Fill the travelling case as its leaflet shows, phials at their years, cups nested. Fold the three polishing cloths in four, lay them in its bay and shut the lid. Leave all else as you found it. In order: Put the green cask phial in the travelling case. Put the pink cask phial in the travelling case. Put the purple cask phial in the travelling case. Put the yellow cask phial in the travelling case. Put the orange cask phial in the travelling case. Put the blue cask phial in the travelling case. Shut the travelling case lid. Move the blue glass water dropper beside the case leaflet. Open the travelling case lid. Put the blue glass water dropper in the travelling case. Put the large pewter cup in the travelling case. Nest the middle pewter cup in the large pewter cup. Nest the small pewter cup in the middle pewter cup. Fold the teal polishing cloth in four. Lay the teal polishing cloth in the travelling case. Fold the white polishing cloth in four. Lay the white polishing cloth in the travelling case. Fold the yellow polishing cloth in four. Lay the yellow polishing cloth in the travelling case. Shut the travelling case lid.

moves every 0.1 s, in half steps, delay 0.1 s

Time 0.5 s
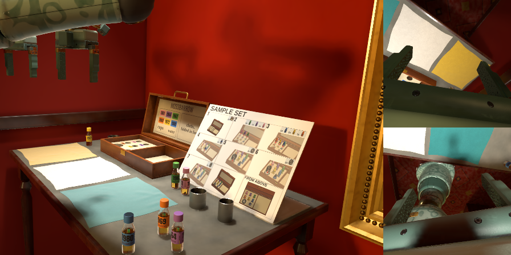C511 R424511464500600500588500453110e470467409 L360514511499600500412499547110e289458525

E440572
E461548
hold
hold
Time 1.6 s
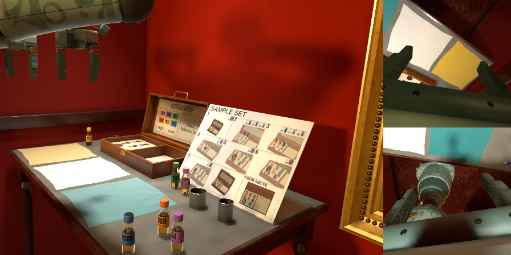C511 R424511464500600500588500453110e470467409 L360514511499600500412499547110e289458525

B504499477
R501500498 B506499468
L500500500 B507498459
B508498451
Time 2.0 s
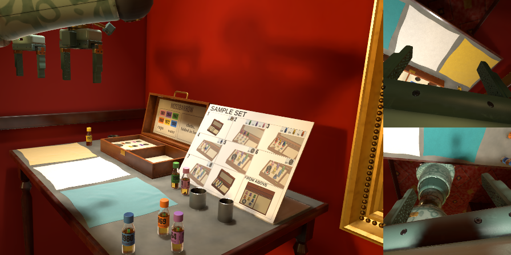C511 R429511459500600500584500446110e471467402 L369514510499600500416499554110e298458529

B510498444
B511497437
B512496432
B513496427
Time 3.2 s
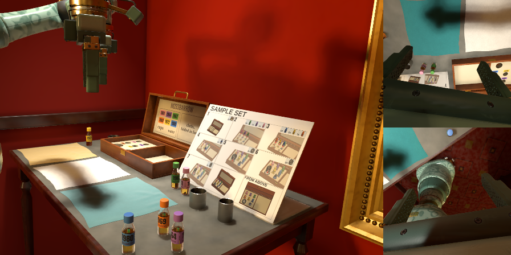C511 R453511397500600501531501405110e448467326 L439514475499600500469499595110e397458534

B512497432
B511497436
B510497443
B509498451
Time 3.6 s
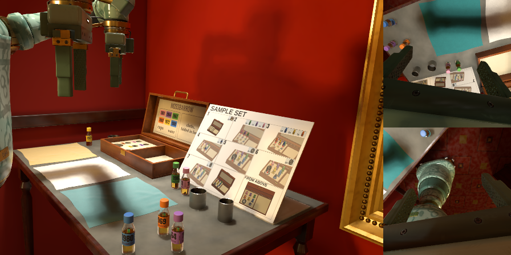C511 R452511381500600501514501401110e437467313 L452514460499600500485499599110e418458526

B507499459
B505499467
B504499476
B503499485
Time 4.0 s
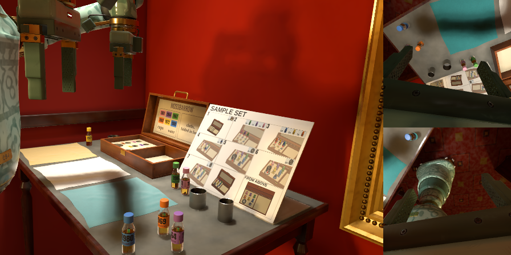C511 R450511370500600501503501400110e426467303 L458514448499600501497499600110e434458517

hold
hold
hold
hold
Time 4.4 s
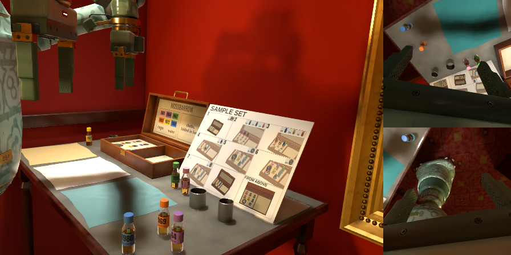C511 R449511368500600501501501400110e423467301 L459514446499600501499499600110e437458515

hold
hold
E509499
E533496
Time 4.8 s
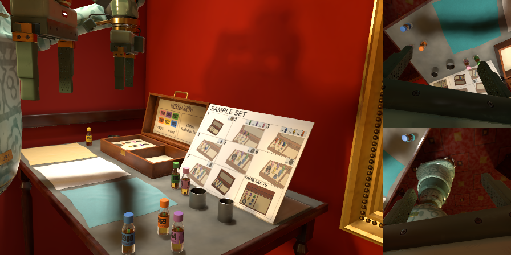C511 R450511368500600501501501400110e423467301 L459514446499600501499499600110e437458515

E566492
E598489
E622487
E632486
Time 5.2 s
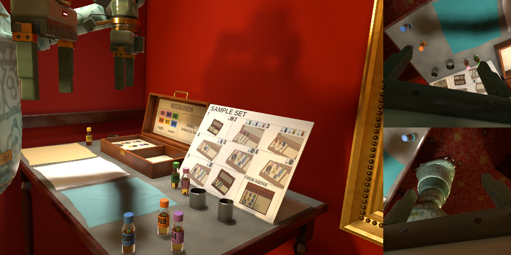C511 R449511368500600501501500400110e423467301 L459514446499600501499499600110e437458515

E627486
E607488
E575492
hold
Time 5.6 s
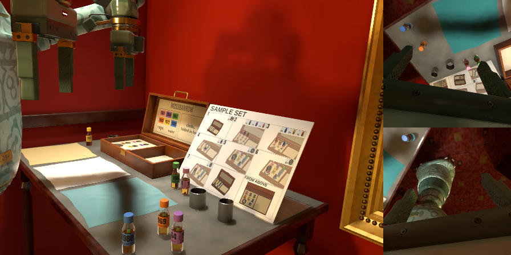C511 R449511368500600500501500400110e423467301 L459514446499600501499499600110e437458515

hold
hold
hold
hold
hold
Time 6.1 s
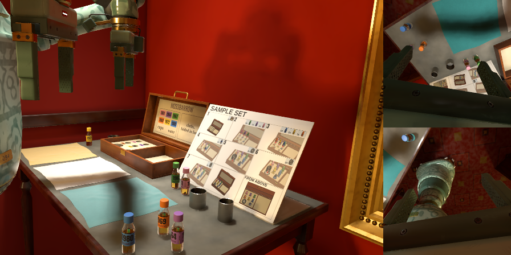C511 R449511368500600500501500400110e423467301 L459514446499600501499499600110e437458515

hold
L499502504498494499500
L500504507498488499497
L500506512497480498500
L499506516495474497497
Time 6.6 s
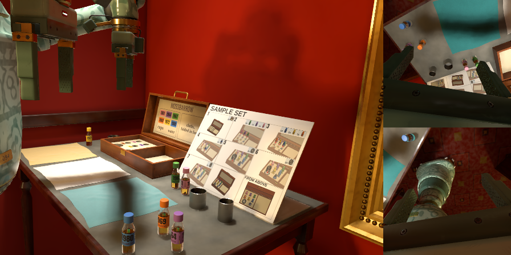C511 R449511368500600501501501400110e423467301 L459515448500600499490501599107e437459517

L498508518495470497500
L500510519496468495497
L501512520496466495500
L500512522493464496500
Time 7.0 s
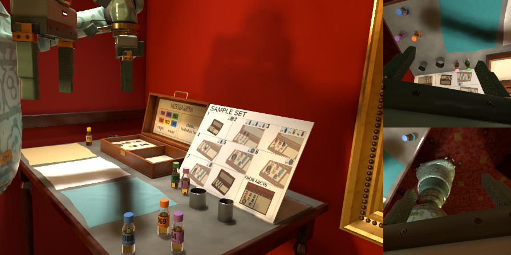C511 R449511368500600501501501400110e423467301 L459517452504600496467505594101e434462523

L500512522493464496500
L500510522495464497495
L500510522495466497500
L498512521494466494497
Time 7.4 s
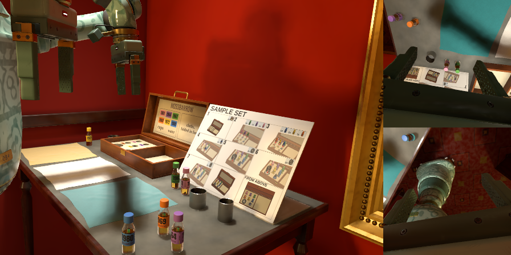C511 R449511368500600501501501400110e423467301 L460519456508599494445510583096e432465527

L500512522494466494500
L500510522495466497500
L500510522495464497500
L500510522495464497495
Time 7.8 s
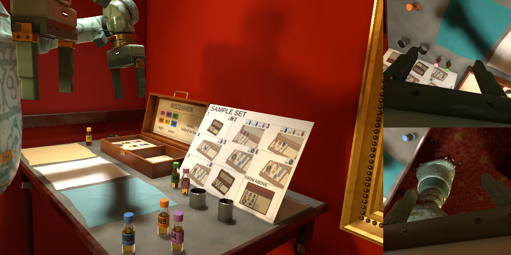C511 R449511368500600501501501400110e423467301 L460522461513599493426515566093e429468532

L499510523494464494500
L501510524494464494497
L500512522495466497500
L500512522495466497497
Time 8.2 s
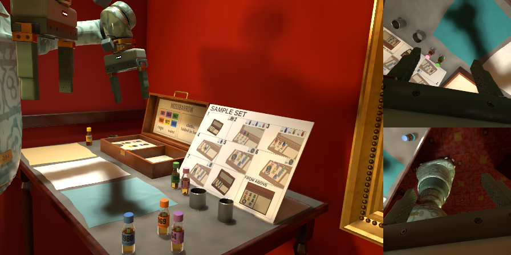C511 R449511368500600501501501400110e423467301 L460524466519598493412520543085e425471537

L502510523494464494500
L500510522494464494500
L499512523495464497500
L499512523492466497495
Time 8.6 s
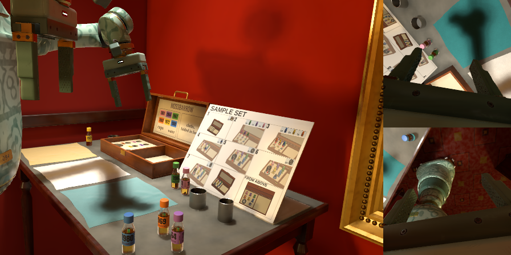C511 R449511368500600501501501400110e423467301 L460527471525597495404525514082e421475541

L502512523491466496500
L500514522488468497497
L500514522485468497500
L502512523485468497497
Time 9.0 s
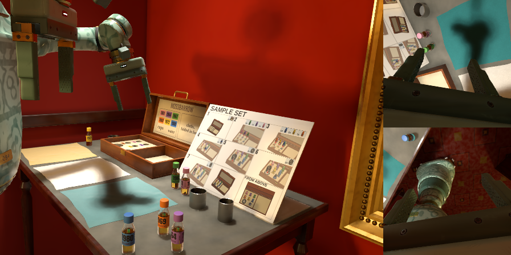C511 R449511368500600501501501400110e423467301 L461530476528596493405527487074e415479546

L502512523487468498500
L502514523485466497500
L502514523486466496500
L502512523486468496495
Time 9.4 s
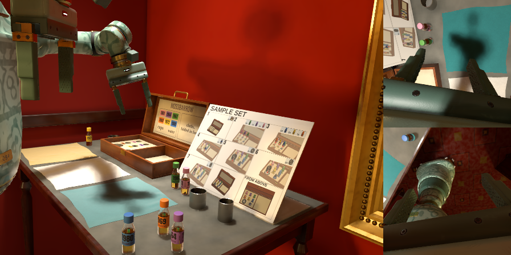C511 R449511368500600501501501400110e423467301 L461533480532594490410526464071e411482549

L502512523485468497500
L502514523485468497497
L502514523488468497500
L502512523488468497500
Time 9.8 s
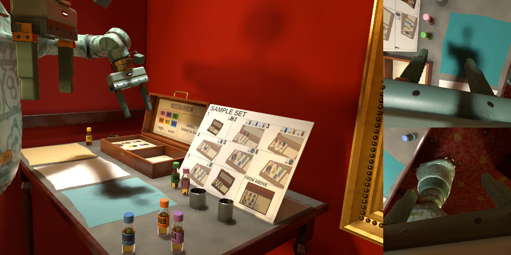C511 R449511368500600501501501400110e423467301 L462536485536592488423523441063e404485552

L502512523485466497500
L502514523485468497495
L502514523485468497500
L502512523485468497497
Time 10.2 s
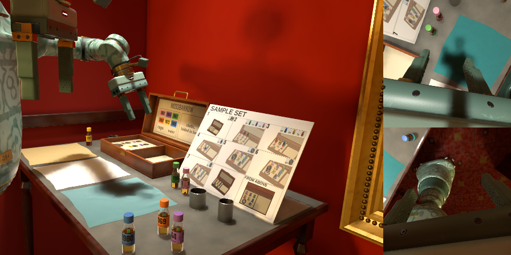C511 R449511368500600501501501400110e423467301 L463540490541590488443516420058e397487555

L502512523486466496500
L501512524486466496500
L502512523487468498500
L502512523487470498496
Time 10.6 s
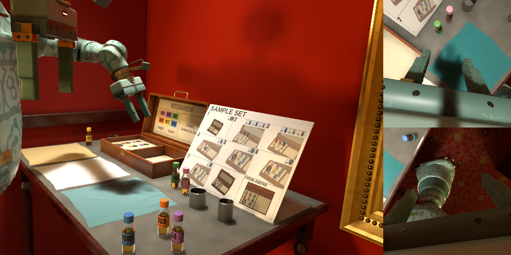C511 R449511368500600501501501400110e423467301 L463542495546588489462509408055e392488556

L502510518489476498500
L500508514492480497500
L500506512494484498500
L499504509496488499500
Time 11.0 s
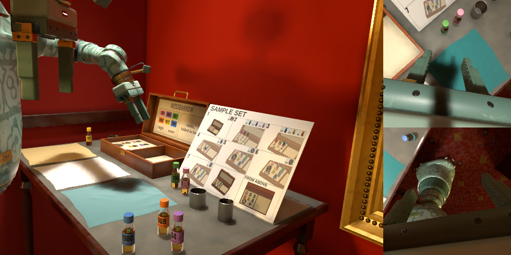C511 R449511368500600500501500400110e423467301 L464544498549587491479502402051e389488557

L499502504
hold
hold
L510510499500502500497
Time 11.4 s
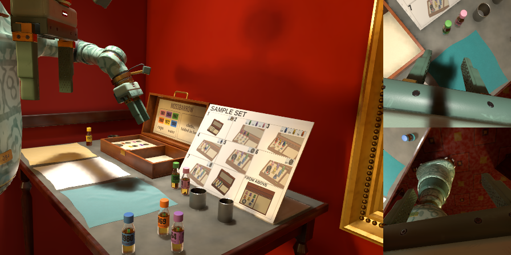C511 R449511368500600500501500400110e423467301 L464545499549587492483500401051e388488557

L521522497498502499496
L531534496500502500500
L539542495500504500500
L548552496500506500500e542516487
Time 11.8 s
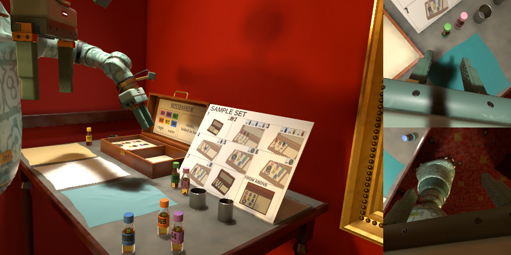C511 R449511368500600500501500400110e423467301 L469550499549587491481500402047e392490556

L554556495501506498495e547518483
L557556494501506498500e549522480
L552554494
L544546495498504499500
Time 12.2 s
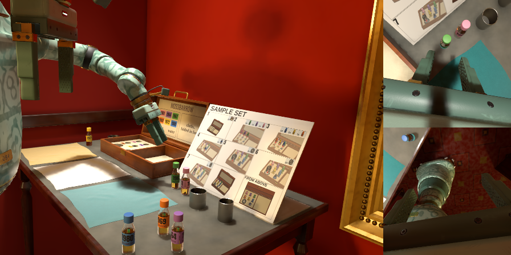C511 R449511368500600500501500400110e423467301 L482564497548587489477500403042e405496551

L535538497498504499500
L527528499
L518518498501502498497
L511508498501502498497
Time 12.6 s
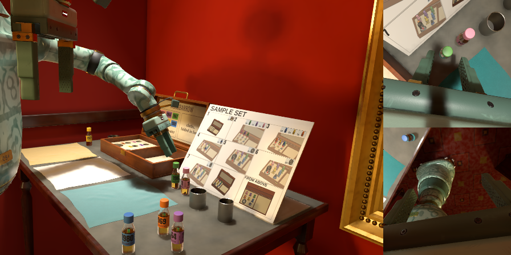C511 R449511368500600500501500400110e423467301 L488571497548587487475500403042e409499548

hold
hold
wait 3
L500506500
L503516499500500500497
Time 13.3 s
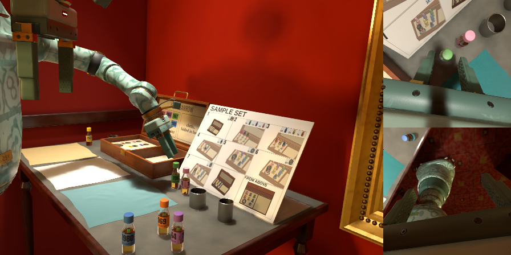C511 R449511368500600500501500400110e423467301 L489571496549587487474500403039e410500548

L508526498
L509530497500500500497
L509530497
L507526497
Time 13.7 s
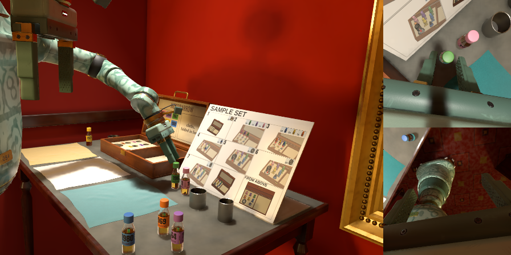C511 R449511368500600500501500400110e423467301 L490577496548587487474500403033e411502546

L506520499
L503514499
L501508498
hold
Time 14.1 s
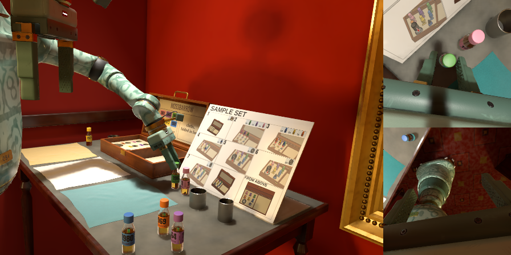C511 R449511368500600500501500400110e423467301 L491582496548587487474500403033e413505544

hold
L500498500500500500491
hold
hold
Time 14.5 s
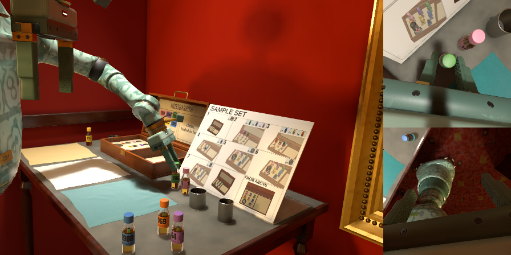C511 R449511368500600500501500400110e423467301 L492582496548587487474500403024e413505544

L500498500500500500489
hold
hold
hold
L498498499500500500492
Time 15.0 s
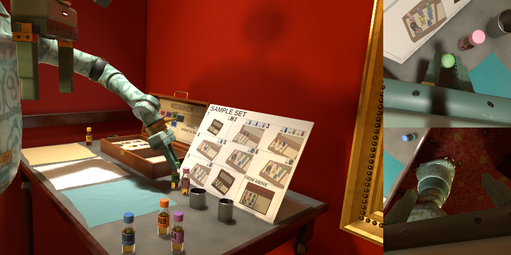C511 R449511368500600500501500400110e423467301 L492582496548587487474500403020e413505544

L498496499
L499482502
L499464502
L496442499
L493428503500498500500
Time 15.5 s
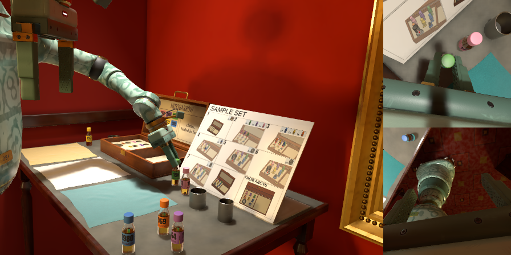C511 R450511368500600500501500400110e423467301 L492578496548587487474500403020e413503545

L490426519500494500500e480460520
L484436540500488500500
L472460565499476502500
L463480588500468500500
